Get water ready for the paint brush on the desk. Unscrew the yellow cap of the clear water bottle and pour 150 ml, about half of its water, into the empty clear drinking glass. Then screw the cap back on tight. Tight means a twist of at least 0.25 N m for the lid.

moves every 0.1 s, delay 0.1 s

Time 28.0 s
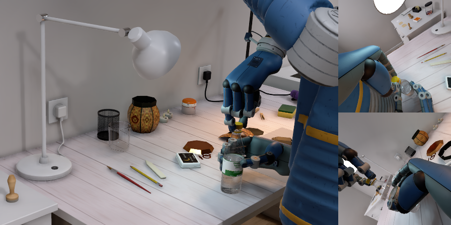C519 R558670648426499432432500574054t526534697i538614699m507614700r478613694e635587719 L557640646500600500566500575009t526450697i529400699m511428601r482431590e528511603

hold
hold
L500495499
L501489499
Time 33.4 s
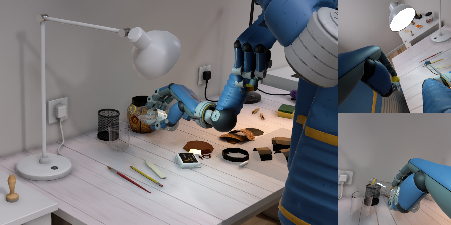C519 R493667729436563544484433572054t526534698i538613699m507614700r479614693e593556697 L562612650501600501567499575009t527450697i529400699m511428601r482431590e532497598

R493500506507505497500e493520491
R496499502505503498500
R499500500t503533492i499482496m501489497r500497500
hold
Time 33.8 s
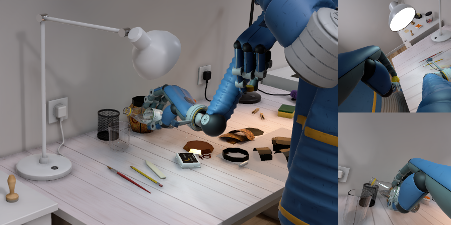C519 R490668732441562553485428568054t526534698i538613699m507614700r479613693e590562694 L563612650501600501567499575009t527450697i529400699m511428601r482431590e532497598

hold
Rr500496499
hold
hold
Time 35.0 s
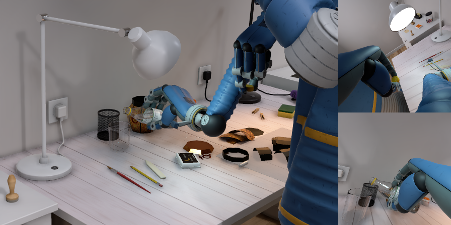C519 R491668732442562554484427566054t527534698i537614699m507614700r478612693e590562694 L562612649500600501567499575009t527450697i529400699m511428601r482431590e532497597

R500493497507500490500 L480495465
R500493497507501490500 L476495458
R499492498507501490500 L474494456
R499492498506500491500 L475495457
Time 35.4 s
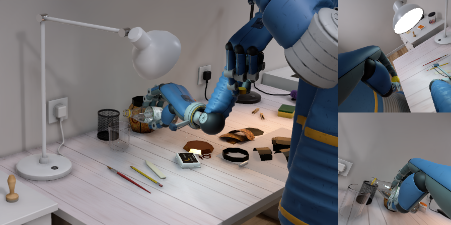C519 R491666732450563559475424560054t527534698i537614699m507613700r478612693e587559691 L554611637501600502567498574009t527450697i529400699m511428601r482431590e524493589

R499491498506500492500 L476495460
R500490498505500493500 L482496468
R499490498504500494500 L487496477
R499491498503500495500 L494497487
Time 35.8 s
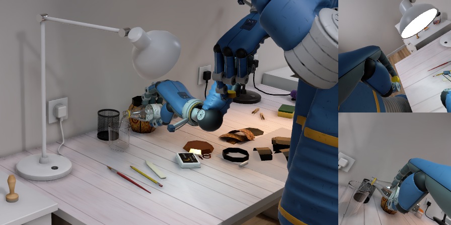C519 R491664732456564563468423555054t527534698i537613699m507613700r478612693e585555689 L546610624501600503567497574009t527450697i529400699m511428601r482431590e514488578

R500493498503500495500
R500494498503500496500
R500494498503500497500
R500494498502500498500
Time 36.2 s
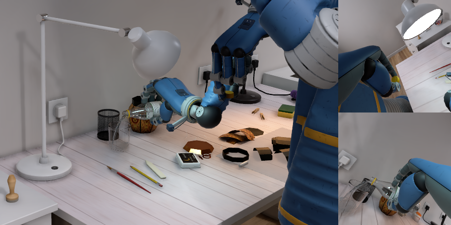C519 R490662732460564565463424553054t527534698i537614699m507613700r478612693e584552687 L545610623501600501567499575009t527450697i529400699m511428601r482431590e513488576

R500494498502500498500
hold
R500496499501500498500
hold
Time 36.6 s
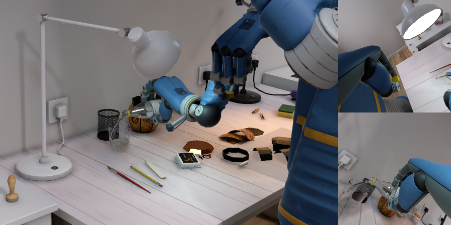C519 R490661731462564566461424551054t527534698i537614699m507613700r478612693e583551686 L545610622501600501567499575009t527450697i529400699m511428601r482431590e513488576

R500496499501500499500 L500498499
hold
hold
hold
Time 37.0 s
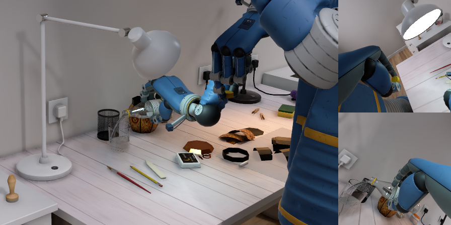C519 R490661732462564567460424551054t527534698i537614699m507614700r478612693e583551686 L544609623501600501567499575009t527450697i529400699m511428601r482431590e513488576

hold
L501499499
hold
hold
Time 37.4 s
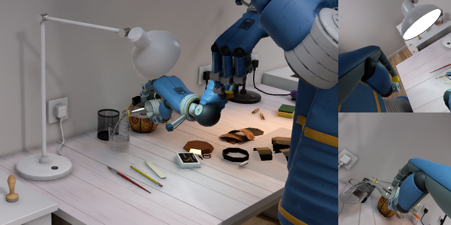C519 R490661732462564567460424551053t527534698i537614699m507614700r478612693e583551686 L545609623501600501567499575009t527450697i529400699m511428601r482431590e513488576

hold
hold
hold
hold
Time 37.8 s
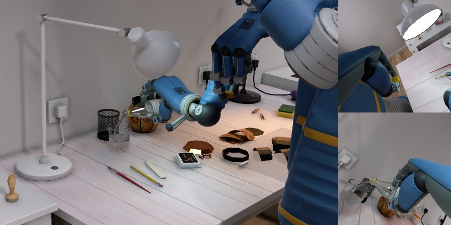C519 R490661732462564567460424551053t527534698i537614699m507614700r478612693e583551686 L545609623501600501567499575009t527450697i529400699m511428601r482431590e513488576

hold
R501499499
hold
hold
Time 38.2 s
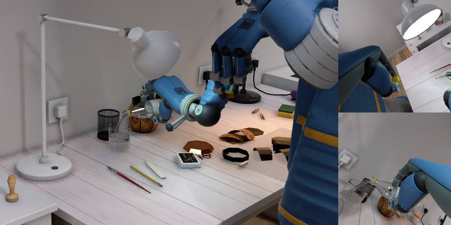C519 R490661732462564567460424551053t527534698i537614699m507614700r478612693e583551686 L545609623501600501567499575009t527450697i529400699m511428601r482431590e513488576

hold
R501498498500500501500
R502500499498500503500
R503504500496500506500
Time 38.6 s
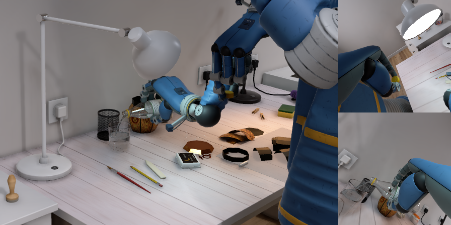C519 R490661731462564567461423551053t527534698i537614699m507614700r478612693e583551686 L545609623501600501567499575009t527450697i529400699m511428601r482431590e513488576

R504510502493500511500
R505514502490500514500
R504512502489500516500
R503507501489500516500
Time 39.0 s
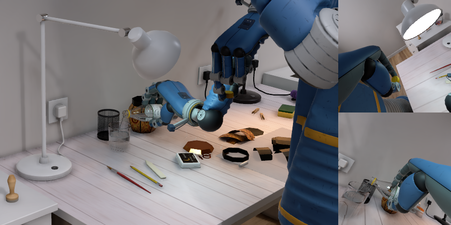C519 R491666732453564561472424558053t527534698i537614699m507614700r478612693e585556689 L545609623501600501567499575009t527450697i529400699m511428601r482431590e513488576

R502503500491500514500
R502501499493500511500
hold
hold
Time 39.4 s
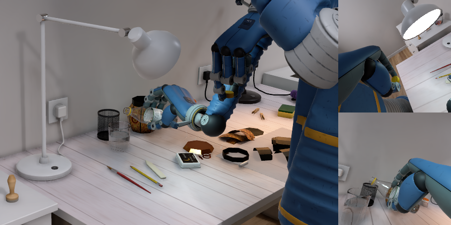C519 R491667732442561554485427567053t527534698i537614699m507614700r478612693e589561693 L545609623501600501567499575009t527450697i529400699m511428601r482431590e513488576

R500498498
hold
hold
hold
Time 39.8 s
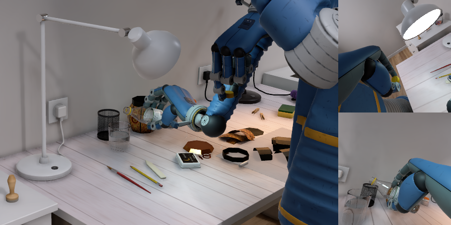C519 R491668732442561554485427567053t527534698i537614699m507614700r478612693e589562693 L545609623501600501567499575009t527450697i529400699m511428601r482431590e513488576

hold
hold
hold
hold
